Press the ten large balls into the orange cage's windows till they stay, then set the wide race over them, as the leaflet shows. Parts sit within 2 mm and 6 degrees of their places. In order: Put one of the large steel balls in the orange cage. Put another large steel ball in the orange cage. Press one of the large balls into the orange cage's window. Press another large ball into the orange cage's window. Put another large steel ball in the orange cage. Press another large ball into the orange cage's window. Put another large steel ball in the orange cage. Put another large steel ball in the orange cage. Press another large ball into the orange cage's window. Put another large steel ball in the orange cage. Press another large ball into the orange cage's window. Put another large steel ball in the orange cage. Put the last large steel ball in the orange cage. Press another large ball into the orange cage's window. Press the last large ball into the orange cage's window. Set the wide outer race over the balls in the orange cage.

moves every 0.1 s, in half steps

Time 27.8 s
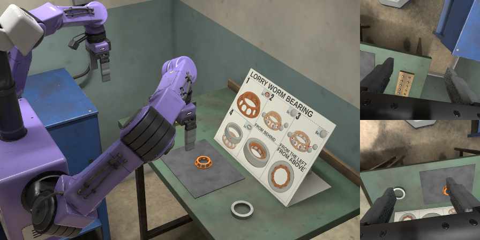C533 R493696528500600500448500585094e477631446 L424691619500600500448500585094e391616544

hold
Le490496506
Le475490514
Le465486520
hold
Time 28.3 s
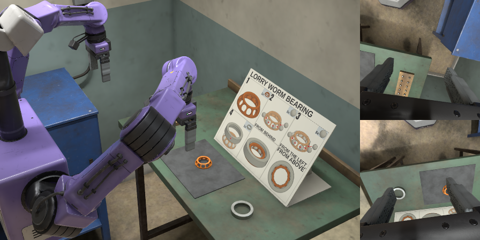C533 R493696528500600500448500585094e477632446 L424691619500600500448500585094e387615546

hold
hold
hold
B502500500
B511500498
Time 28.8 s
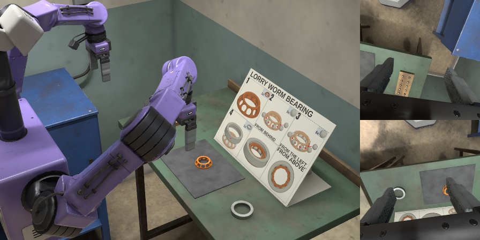C533 R494696528500600500448500585094e477632446 L424691619500600500448500585094e386614547

B525500496
B541500493
B553500491
B561499489
B561499489
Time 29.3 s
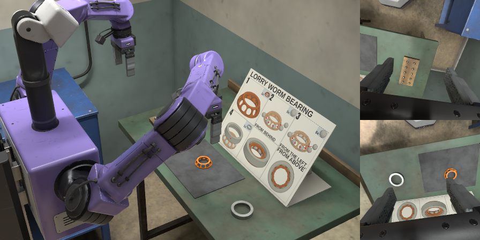C533 R515696537500600500451500587094e493632454 L448691630500600500450500587094e405614557

B556499491
B545500494
B531500495
B514500498
hold
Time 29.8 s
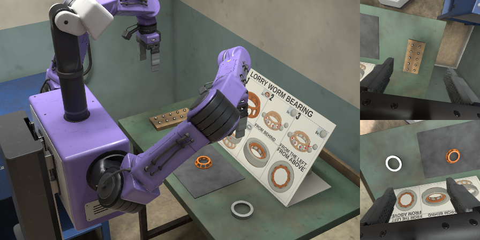C533 R531696543499600500452500588094e510632462 L466692638499600500452500588094e424614567

hold
L493496496
hold
hold
hold
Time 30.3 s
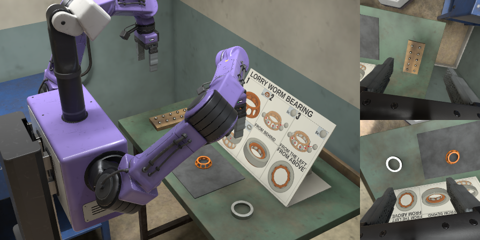C533 R530696543500600500452500588094e509632461 L464691637500600500452500588094e423614567

hold
hold
hold
hold
hold
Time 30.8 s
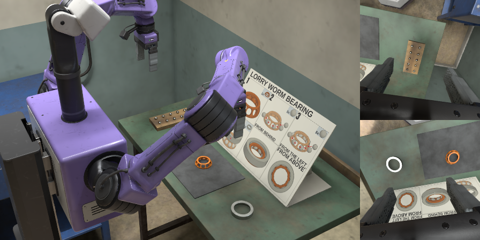C533 R530696543500600500452500588094e509632461 L464691637500600500452500588094e423614567

R505508491500500500493 L509512505500500500460
R507518477500506500500 L520526510500500500460
R516536459500522500500 L538552522500496500460
R523548446500542500500 L554572530500492500474
R529558438500558500500 L565590535500488500500
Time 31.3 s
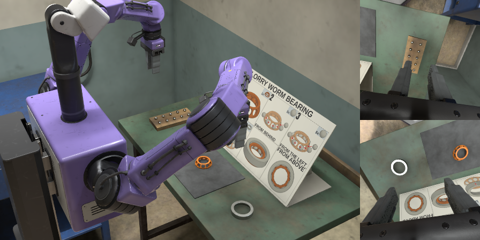C533 R532702535500600500466500594087e511633456 L471700641500600500449500586032e429617572

R528560436500566500500 L571594538500488500500
R526560435500568500500 L570596540501486498500
R524560434499568502500 L568598539503486499500e571560554
R523560436500568500500 L566600538503486499500e569566550
R525562437500568500500 L569600537503486499500e564574550
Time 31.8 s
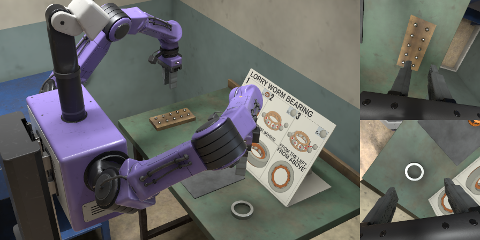C533 R538716521500600500518500598087e513638445 L486722649499600500441500581032e444628585

R527564437500568500500e502518461 L567600536501486498500e556578553
R526564439500568500500 L565602535501486498500e553584551
R523566442500566500500 L559602534501488498500
R520564447500562500500 L553600529501488498500
R515558461500544500500 L538582522
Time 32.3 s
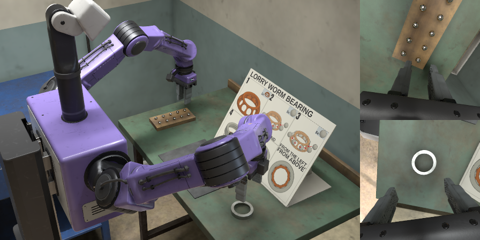C533 R544730508500600501563499578087e514642437 L499744657499600499433500575032e455647597

R511544474500524500500 L525560513
R504526488 L512532508
L504514502
R498502499
hold
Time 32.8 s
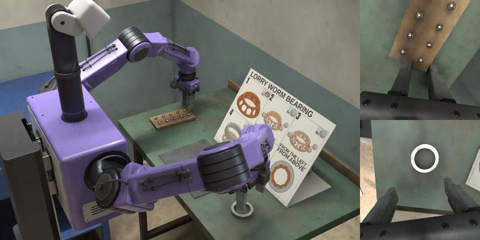C533 R545735506500600501568499574087e515645435 L501750658500600500433500574032e457653600

hold
L500512500500500500495
L500520500
L500520500500500500495
L500510500
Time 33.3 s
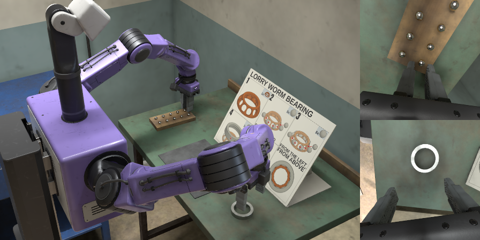C533 R545735506500600501568499574087e515645435 L501753658500600500433500574022e458655600

L500502500501498498495
hold
L500498500500500500495
L500500500
L500500500500500500496
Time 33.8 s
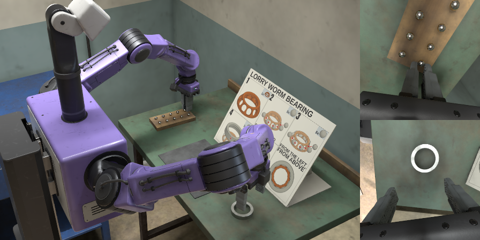C533 R545735506500600501568499574087e515645435 L501753658500600500433500574012e458655600

hold
hold
hold
L502484496
L504470488
L511460461
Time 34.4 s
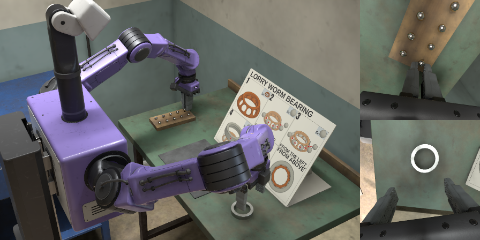C533 R545735506500600501568499574087e515645435 L501751657500600500432500573011e457653599

L521462428500498500500
L530470401e512464423
L534478387499496502500e507466423
R501500498 L534488383499496502500e499466439
L534494383499494502500e489464461
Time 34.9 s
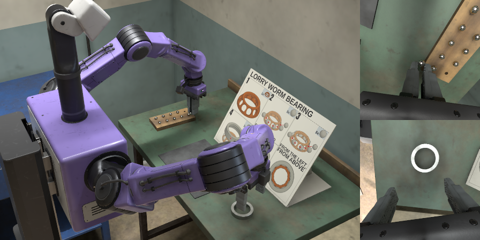C533 R545735506500600501568499574087e515645435 L508744637500600500431500572011e458645585

L532498384e485466472
L533500382500496500500e487472478
L535502381500496500500e489480481
L535506381e494488486
L534510383498496499500e496494489
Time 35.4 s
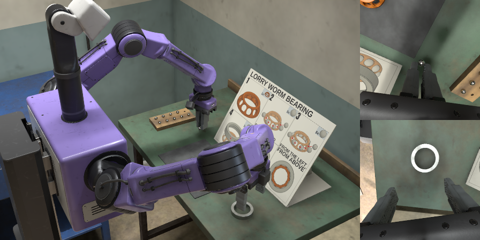C533 R545735506500600501568499574087e515645435 L515745611500600501428499570011e456639580

L534512385498496499500e502500492
L534516387498496499500e507508495
L533520395e512516499
L525526419498498499500e513520505
L516526445e512520508
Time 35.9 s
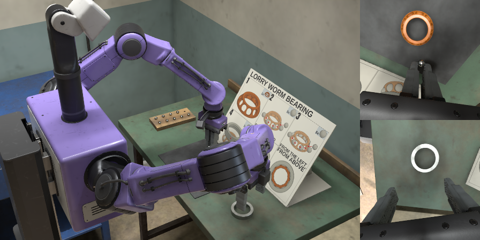C533 R545735506500600501568499574087e515645435 L522749588500600501427499568011e457641578

L506518474e508512506
Le504506506
L500502500500500500500
L500500500
hold
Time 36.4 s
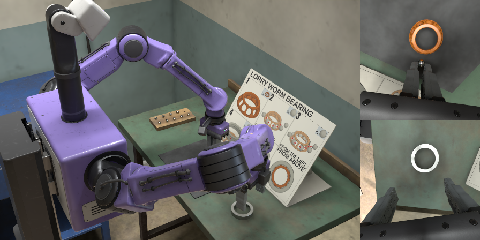C533 R545735506500600501568499574087e515645435 L523751584500600500426500568011e458643579

L498500499
L495508497
L491514495e503504508
L490518493e501506512
L493514492e500504513
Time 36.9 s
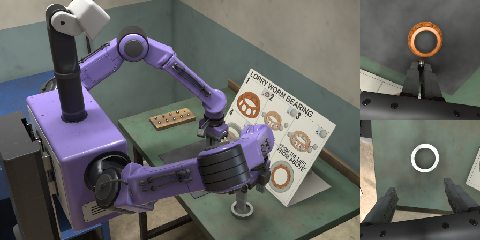C533 R545735506500600501568499574087e515645435 L522753583500600500427500568011e459643580

L493512492
L493508492
hold
hold
hold
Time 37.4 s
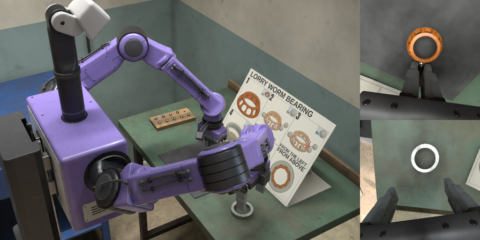C533 R545735506500600501568499574087e515645435 L521754582500600500426500568011e458643580

hold
L500502500500500500521
hold
hold
hold
L500490500
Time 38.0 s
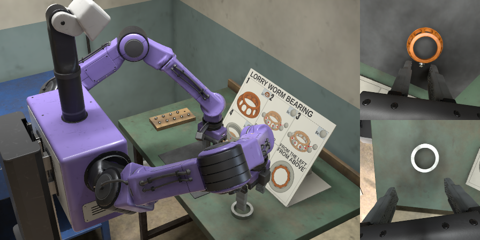C533 R545735506500600501568499574087e515645435 L521755582500600500426500568032e459644580

L500472500
L484458514
L460452540
L433458567
L417468584
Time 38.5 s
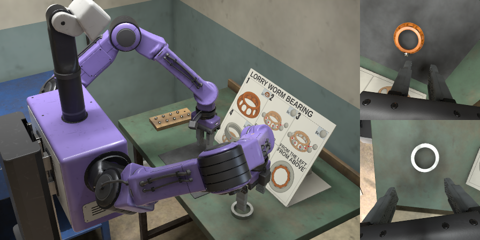C533 R545735506500600501568499574087e515645435 L514746589500600500426500568032e453636583

L409480591
L407490592
L407494592
L407498592e438478556
L406502594
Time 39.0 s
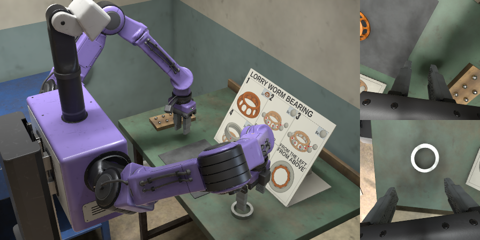C533 R545735506500600501568499574087e515645435 L494744609501600500426500568032e439628594

L406506594
L407510592
L411516587
L425522574
L445526555
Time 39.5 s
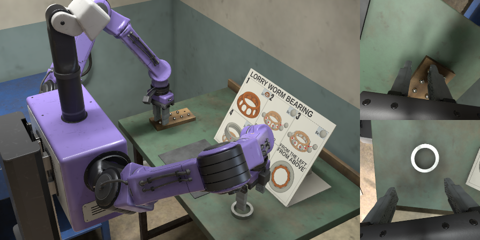C533 R545735506500600501568499574087e515645435 L475747628500600500426500568032e426627606

L468522533
L486514515
hold
hold
hold
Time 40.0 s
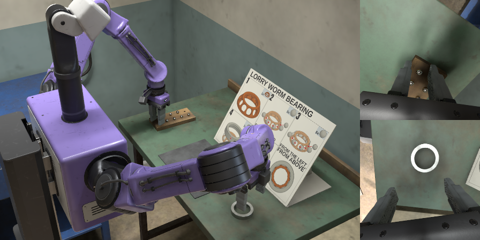C533 R545735506500600501568499574087e515645435 L472750631500600500426500568032e425628608

hold
L500512500500500500495
L499522502
L500520500500500500495
L500510500
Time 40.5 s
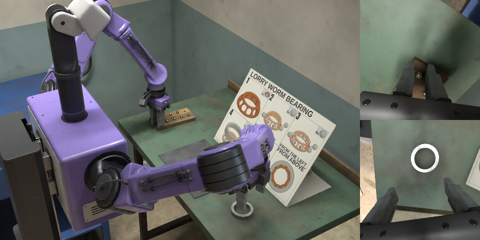C533 R545735506500600501568499574087e515645435 L472753631500600500426500568024e427630609

L500502500500500500495
L498500499
L500500500500500500495
L500500500
L500500500500500500496
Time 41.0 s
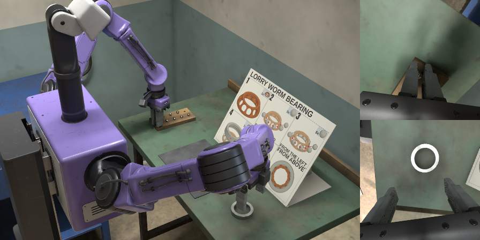C533 R545735506500600501568499574087e515645435 L472753631500600500426500568012e427630609

hold
L500500500500500500497
hold
L500500500500500500497
L500496500500500500497
L502482496500500500497
L507466486
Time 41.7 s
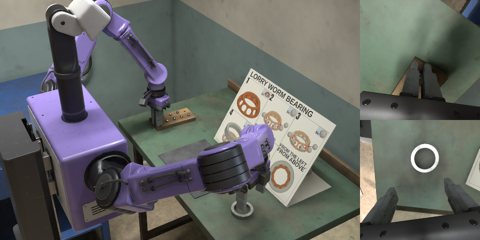C533 R545735506500600501568499574087e515645435 L472751631500600500426500568011e427630609

L523458455
L540460421
L551472394e526478444
L559482384
L560490380
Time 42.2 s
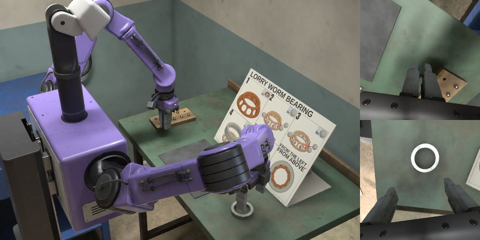C533 R545735506500600501568499574087e515645435 L482744612500600501426499568011e430624598

L560496380
L561500379
L561504379
L561508379
L560512380
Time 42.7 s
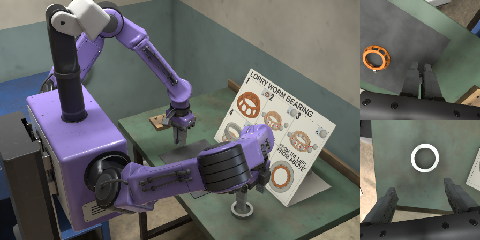C533 R545735506500600501568499574087e515645435 L495745586499600501426499568011e440625583

L559516382
L556522389e545530446
L544526413e539532468
L530528441e531530491
L517520471e519518503
